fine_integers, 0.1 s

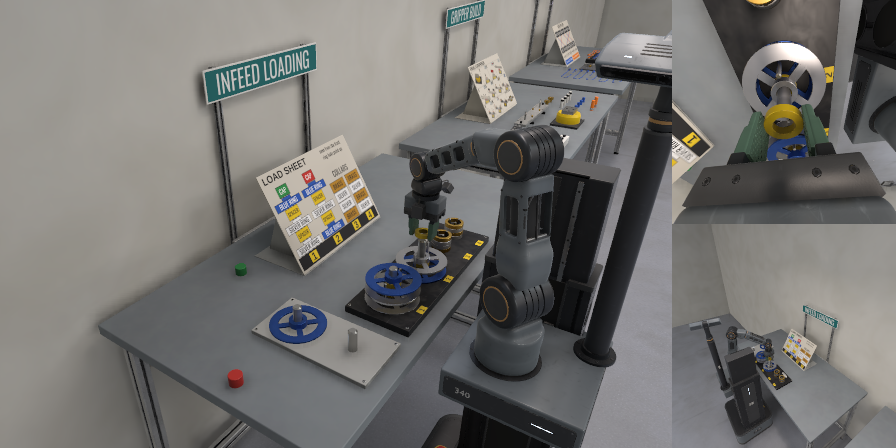R -108 -299 142, 1 0 -100, 0 100 0, 43. Base. Camera 1013 201 824, -72 -50 -48, -57 82 -1
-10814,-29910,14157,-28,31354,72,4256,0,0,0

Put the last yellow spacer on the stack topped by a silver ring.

-10963,-29769,12749,-21,31349,74,2971,15,-3,2
